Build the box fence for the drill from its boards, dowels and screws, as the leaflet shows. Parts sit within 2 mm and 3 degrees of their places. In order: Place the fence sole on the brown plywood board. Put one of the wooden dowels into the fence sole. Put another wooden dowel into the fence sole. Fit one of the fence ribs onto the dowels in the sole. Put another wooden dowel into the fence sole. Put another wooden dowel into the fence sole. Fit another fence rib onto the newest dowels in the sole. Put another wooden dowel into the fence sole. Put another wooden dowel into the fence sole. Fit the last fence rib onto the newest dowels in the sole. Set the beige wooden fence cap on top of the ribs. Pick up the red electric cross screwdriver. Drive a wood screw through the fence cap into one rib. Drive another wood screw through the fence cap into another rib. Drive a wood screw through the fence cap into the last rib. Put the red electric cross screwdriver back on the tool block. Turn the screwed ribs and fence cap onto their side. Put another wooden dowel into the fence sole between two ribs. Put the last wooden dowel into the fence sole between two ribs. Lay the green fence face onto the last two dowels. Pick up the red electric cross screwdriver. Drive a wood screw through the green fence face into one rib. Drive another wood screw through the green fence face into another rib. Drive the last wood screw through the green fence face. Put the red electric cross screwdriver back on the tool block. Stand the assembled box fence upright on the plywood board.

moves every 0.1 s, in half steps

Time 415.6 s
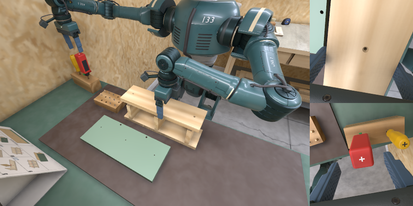C545 R395582436500600500417500556070e431552496 L507611357501600502550498587099e572568320

R504516505496504502500 L503504500499498502500
R504522505496504502500 L501506498
R504530505498504503500 L501508498
R503546502 L503510500
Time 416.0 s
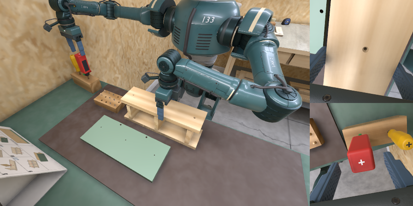C545 R396588437498600499419499558070e432553500 L508613357500600501549499587099e573569320

R502560501500502500500 L502512501
R502566501 L499508502
R502568501 L499504502
R500562500 L500504500
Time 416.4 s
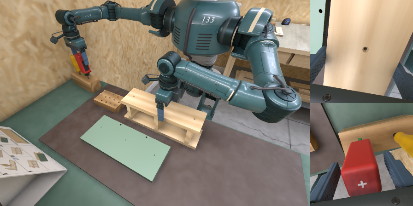C545 R396602437498600499419499559070e433555502 L508615357500600500549500587099e573570320

R500552500
R500536500
R500522500
hold
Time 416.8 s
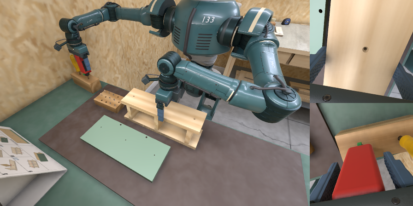C545 R396609437498600499419499559070e434556503 L508615357500600500549500587099e573570320

R500502500
hold
R498500499500500500460
R498500499500500500460
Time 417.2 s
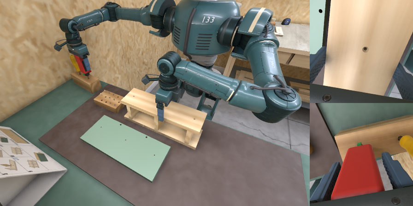C545 R396609437498600499419499559060e434556503 L508615357500600500549500587099e573570320

R500500500500500500460
R500500500500500500460
R500500500500500500460
R501500498500500500490
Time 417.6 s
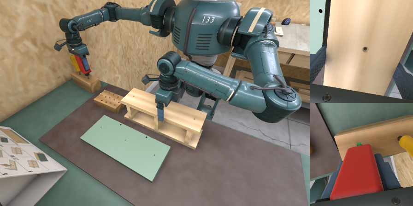C545 R396609437498600499419499559042e434556503 L508615357500600500549500587099e573570320

R501500498500500500490
R501500498500500500490
hold
hold
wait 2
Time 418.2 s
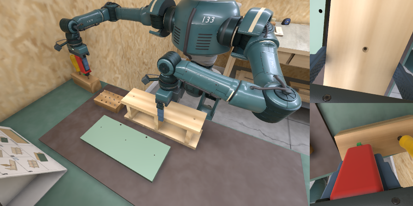C545 R396609437498600499419499559042e434556503 L508615357500600500549500587099e573570320

R500490500
R500476500
R498450499498500499500
R498432499
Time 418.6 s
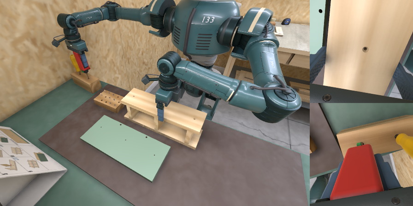C545 R396602437498600498419500559042e434556503 L508615357500600500549500587099e573570320

R501422498e496484492 Le500502500
R505422494500502500500e494482488
R521438475500512500500
R539462454500524500500
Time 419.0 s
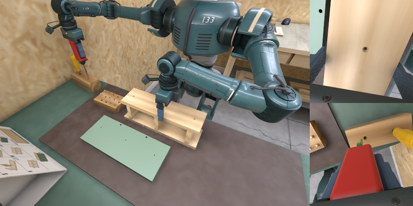C545 R398589435498600498421500562042e432553500 L508615357500600500549500587099e573569320

R560484432500534500500
R573500418501542498500
R581508411501546498500
R582506409501546498500e480492433
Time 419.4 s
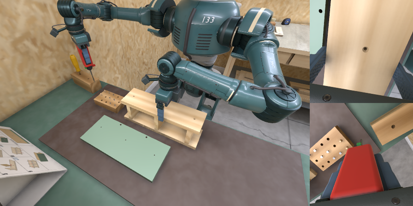C545 R415588416499600499445500584042e428553490 L508615357500600500549500587099e573569320

R582506409500548500500
R579506409498548499500
R581506411498546499500
R580506412500546497500
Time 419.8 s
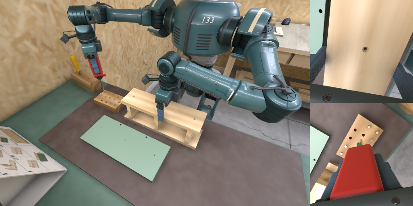C545 R432590397499600499477500597042e425551472 L508615357500600500549500587099e573570320

R571506421501542498500
R559504434500536500500
R542502454498526499500
R526500472498516499500
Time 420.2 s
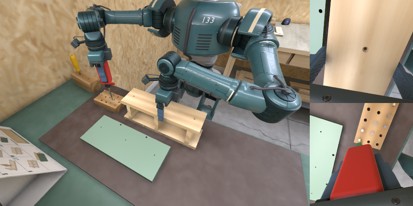C545 R443591385500600500498500600042e425551456 L508615357500600500549500587099e573569320

R512500487
hold
hold
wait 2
R500500500
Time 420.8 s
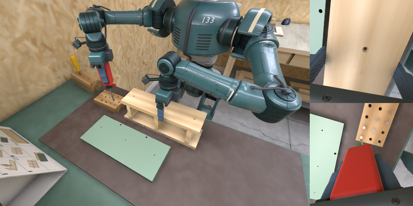C545 R444591384500600499501501600042e426551455 L508615357500600500549500587099e573570320

R500504500502502501500
R500510500
R501512498e500498500
R500512500
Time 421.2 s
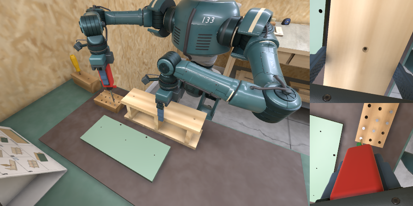C545 R445593383500600500502500600042e426551454 L508615357500600500549500587099e573569320

R498510499
R498512499
R500512500
R500510500
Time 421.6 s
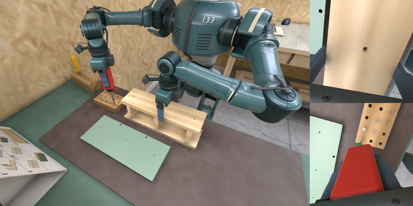C545 R444596383499600500502500600042e425552455 L508615357500600500549500587099e573569320

R500508500
R500508500
R500508500
hold
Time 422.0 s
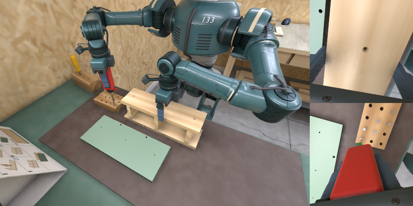C545 R444597383499600500502500600042e425553455 L508615357500600500549500587099e573569320

hold
hold
hold
hold
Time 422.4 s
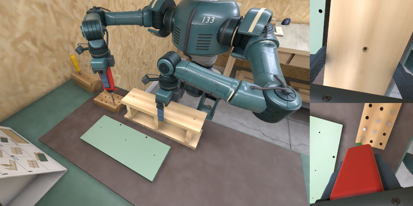C545 R444597383499600500502500600042e425553455 L508615357500600500549500587099e573569320

hold
hold
hold
hold
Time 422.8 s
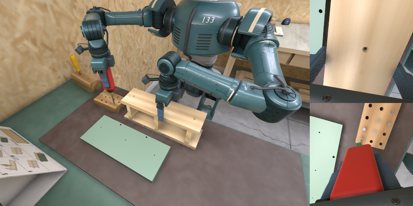C545 R444597383499600500502500600042e425553455 L508615357500600500549500587099e573569320

hold
R500500500
R500494500
R500486500
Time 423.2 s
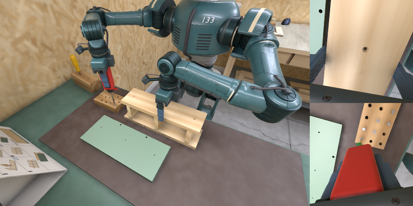C545 R444596384500600500502500600042e425553455 L508615357500600500549500587099e573569320

R498474499
R500466497
R500458497
R501450498
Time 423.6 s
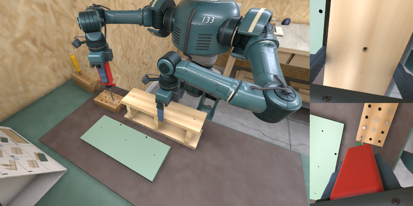C545 R444590383500600500502500600042e426550454 L508615357500600500549500587099e573569320

R500434500e505464494
R504420498e509440494
R516414495e514426491
R534416488e520422483
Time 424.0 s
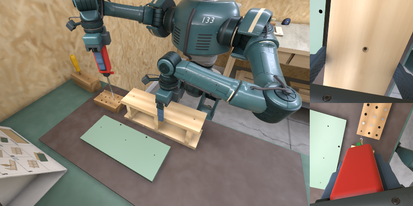C545 R447573383500600500502500600042e427539453 L508615357500600501549500587099e573570320

R560432482e526430472
R582450476e528446459
R591470475
R586482474
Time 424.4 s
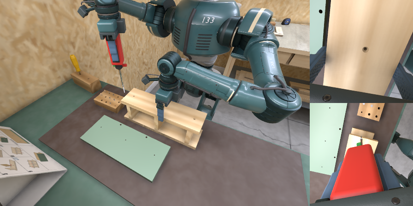C545 R464563378499600500502500600042e433527445 L508615357500600500549500587099e573570320

R564490480
R541494488
R518496496
R506498499500500500500
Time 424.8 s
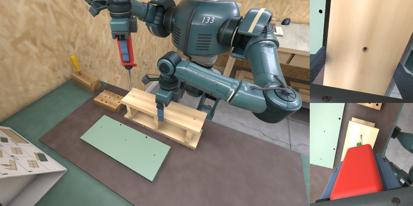C545 R472562376500600500502500600042e436525439 L508615357500600500549500587099e573570320

hold
hold
hold
hold
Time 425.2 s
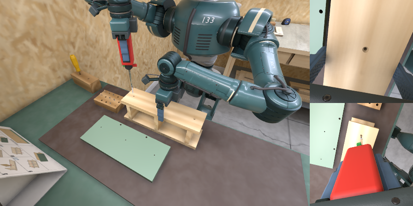C545 R472562376499600500502500600042e436525439 L508615357500600500549500587099e574570320

hold
hold
hold
R500502500
R500506500
